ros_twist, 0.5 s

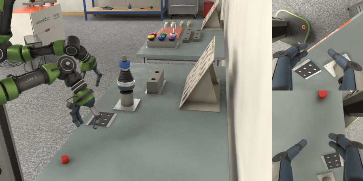R 279 -199 106, 0 0 -100, -74 67 0, 54, tips 0 -36 145, 12 35 147, -12 36 147. L 343 191 101, 0 0 -100, 95 31 0, 50, tips 0 35 146, 12 -33 147, -12 -33 147. Base. Camera 224 -1252 706, 22 88 -41, 96 -26 -5

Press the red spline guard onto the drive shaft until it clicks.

right_twist: {linear: {x: -0.148, y: -0.110, z: -0.061}, angular: {x: 0.00, y: 0.01, z: -0.31}}
right_gripper: {position: 0.055}
right_thumb: {thumb_x: 0.000, thumb_y: 0.000, thumb_z: 0.000}
right_index: {index_x: 0.000, index_y: 0.000, index_z: 0.000}
right_middle: {middle_x: 0.000, middle_y: 0.000, middle_z: 0.000}
left_twist: {linear: {x: -0.001, y: -0.001, z: 0.000}, angular: {x: 0.00, y: 0.00, z: 0.00}}
left_gripper: {position: 0.050}
left_thumb: {thumb_x: 0.000, thumb_y: 0.000, thumb_z: 0.000}
left_index: {index_x: 0.000, index_y: 0.000, index_z: 0.000}
left_middle: {middle_x: 0.000, middle_y: 0.000, middle_z: 0.000}
cmd_vel: {linear: {x: 0.000, y: 0.000}, angular: {z: 0.000}}
